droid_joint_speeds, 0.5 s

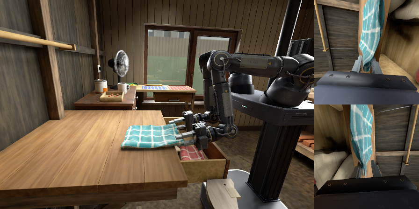R joints -28 95 -3 88 -147 80 74, 571 37 823, 98 -3 -21, 21 -1 98, 27. L joints -19 94 -38 104 12 -84 -69, 575 197 822, 98 -3 -21, -21 1 -98, 27. Torso joints 593. Base. Camera 760 752 1156, -14 -95 -28, -99 13 4

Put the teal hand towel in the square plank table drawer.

[0.00, 0.07, -0.01, -0.05, 0.01, 0.03, 0.01, 1.00, 0.03, 0.06, 0.01, -0.04, 0.02, -0.02, -0.01, 0.94, 0.000, 0.000, 0.000, 0.000]
